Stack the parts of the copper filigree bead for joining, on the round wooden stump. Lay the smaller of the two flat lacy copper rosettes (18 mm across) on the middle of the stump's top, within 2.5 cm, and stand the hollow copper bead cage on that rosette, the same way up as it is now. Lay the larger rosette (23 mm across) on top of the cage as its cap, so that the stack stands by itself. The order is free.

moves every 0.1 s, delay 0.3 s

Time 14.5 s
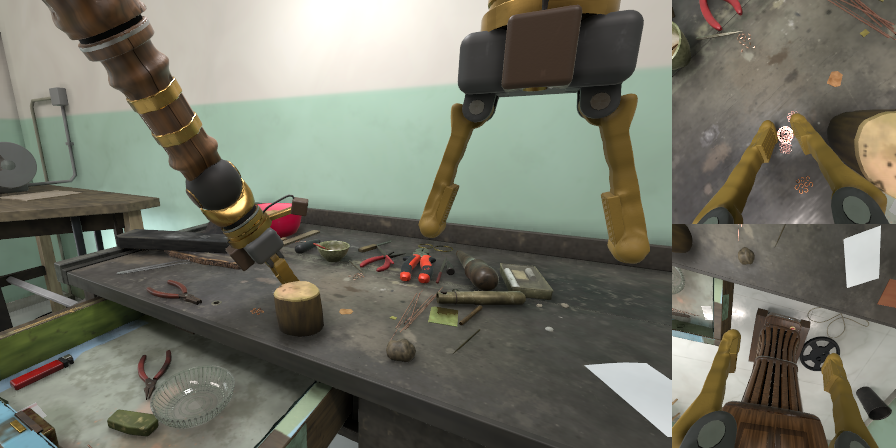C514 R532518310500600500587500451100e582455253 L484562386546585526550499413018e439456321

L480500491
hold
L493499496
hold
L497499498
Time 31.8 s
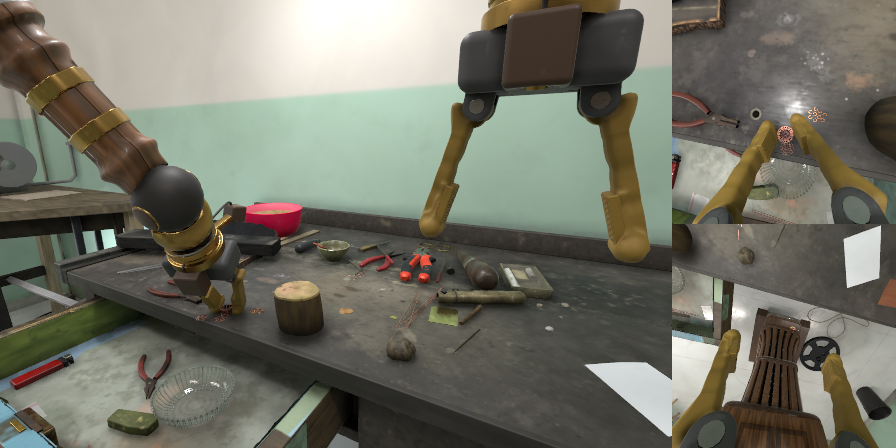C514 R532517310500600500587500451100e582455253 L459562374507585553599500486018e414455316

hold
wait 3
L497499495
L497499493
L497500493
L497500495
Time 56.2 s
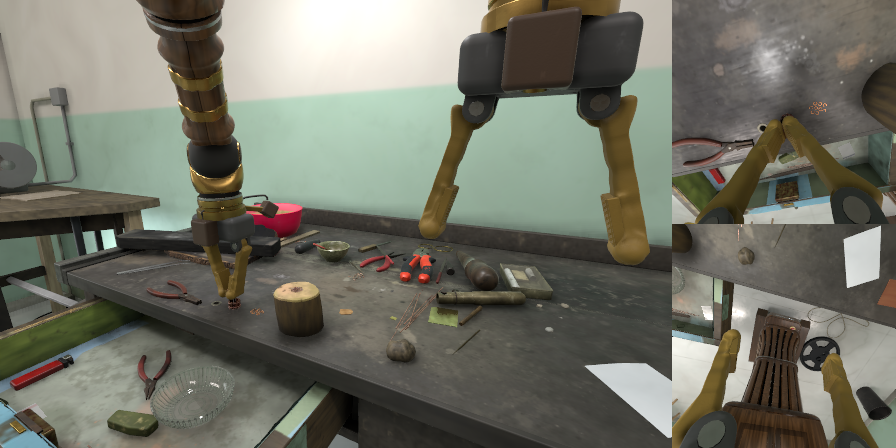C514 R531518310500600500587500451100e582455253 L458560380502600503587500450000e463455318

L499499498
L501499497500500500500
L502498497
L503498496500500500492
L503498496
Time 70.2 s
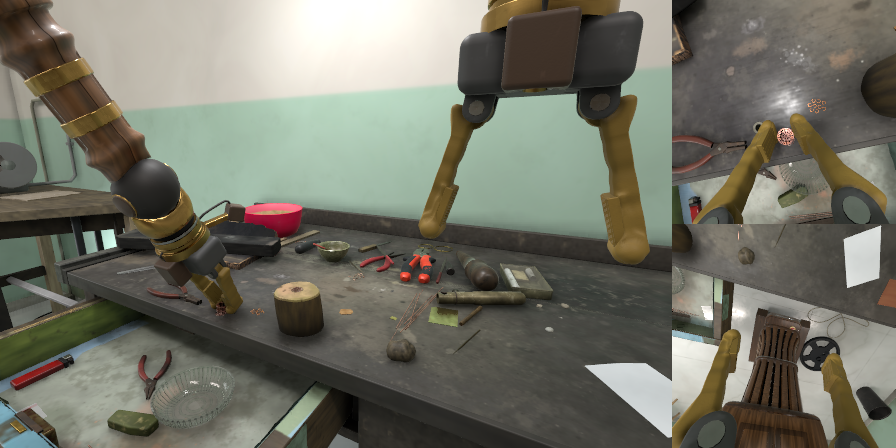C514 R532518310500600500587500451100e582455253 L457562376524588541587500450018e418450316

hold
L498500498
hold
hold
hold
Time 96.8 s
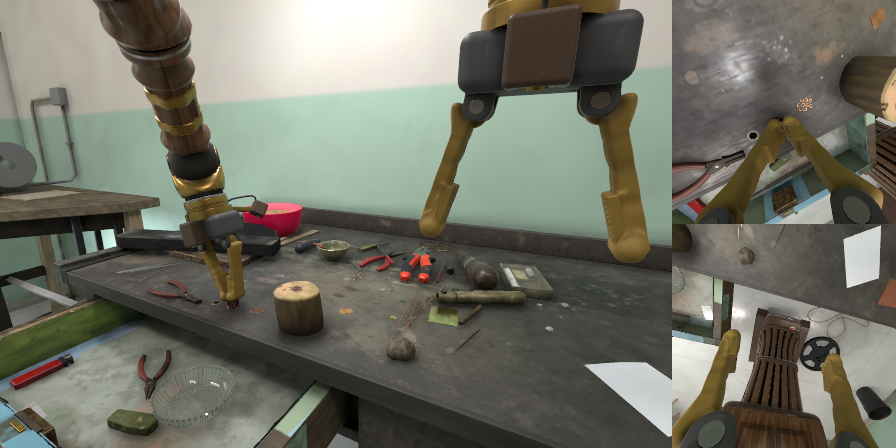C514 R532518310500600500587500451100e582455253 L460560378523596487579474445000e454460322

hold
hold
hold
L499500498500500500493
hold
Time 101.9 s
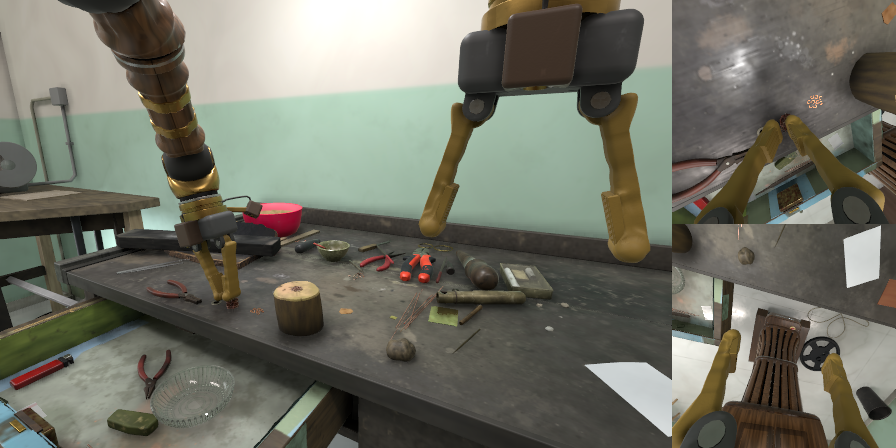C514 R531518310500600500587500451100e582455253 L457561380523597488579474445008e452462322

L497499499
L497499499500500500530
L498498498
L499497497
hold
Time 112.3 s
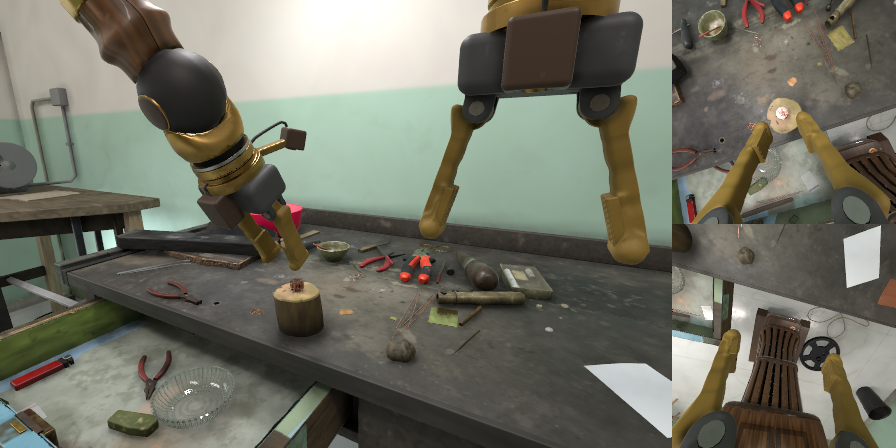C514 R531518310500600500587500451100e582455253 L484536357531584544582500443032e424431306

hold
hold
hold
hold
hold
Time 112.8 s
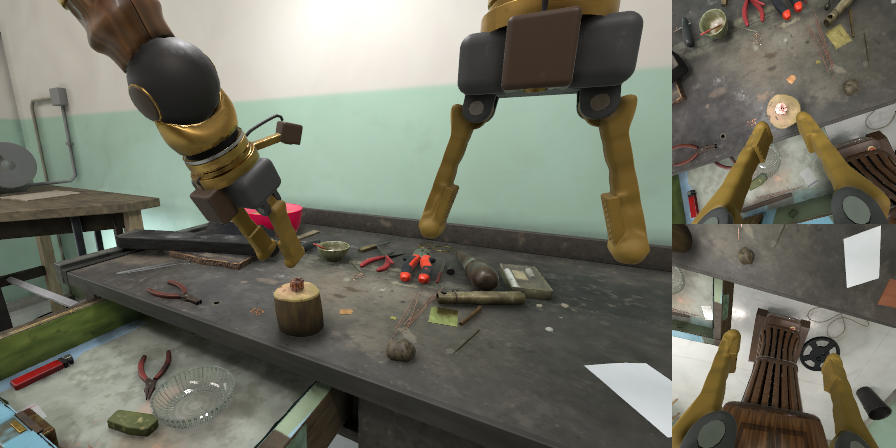C514 R532518310500600500587500451100e582455253 L483535356530585543582500443032e423429304

hold
hold
hold
hold
hold
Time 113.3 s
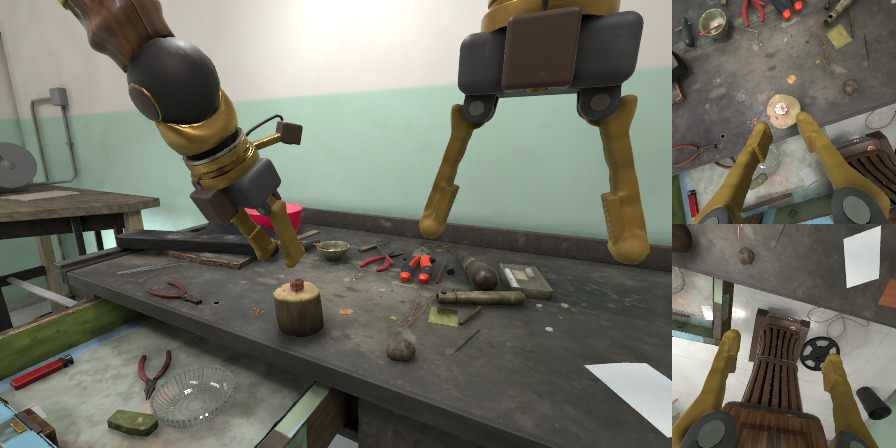C514 R532518310500600500587500451100e582455253 L483535356530585543582500443032e423429304

done
